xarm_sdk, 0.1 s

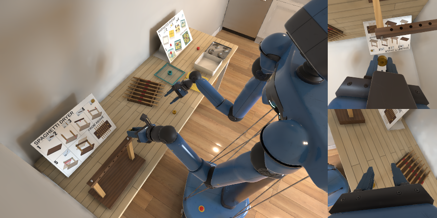R 504 -270 201, 58 32 -75, 77 -50 39, 50. L 603 110 359, 81 -16 -57, 39 87 31, 27. Base. Camera 356 560 1234, 13 -58 -81, -96 -26 4
right.set_servo_cartesian([504.3, -269.6, 201.4, 152.4, -32.5, 72.6])
right.set_gripper_position(449)
left.set_servo_cartesian([602.6, 110.1, 359.2, 151.6, 49.7, 133.2])
left.set_gripper_position(243)
base.move(0.0, 0.0, 0.0)

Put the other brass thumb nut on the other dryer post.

right.set_servo_cartesian([501.5, -281.4, 158.9, 160.1, -25.9, 68.6])
left.set_servo_cartesian([603.4, 110.0, 358.8, 151.6, 49.6, 133.2])
left.set_gripper_position(0)
